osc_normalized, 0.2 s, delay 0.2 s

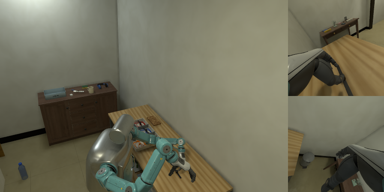R 505 -257 538, 0 0 -100, 100 0 0, 96, tips 15 -12 123, 21 106 124, 4 106 125. L 500 258 65, -27 -20 -94, -59 81 0, 20, tips 15 -23 124, 15 -71 126, 7 -43 74. Base. Camera 453 -1039 1406, -18 87 -46, 97 22 3

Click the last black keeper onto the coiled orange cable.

[0.000, 0.000, 0.000, 0.000, 0.000, 0.000, -1.00, 0.000, 0.000, 0.000, 0.000, 0.000, 0.000, 0.000, 0.000, 0.000, -0.003, 0.002, -0.020, 0.000, 0.000, 0.000, 0.58, 0.000, 0.000, 0.000, 0.000, 0.000, 0.000, 0.000, 0.000, 0.000, 0.000, 0.000, 0.000]
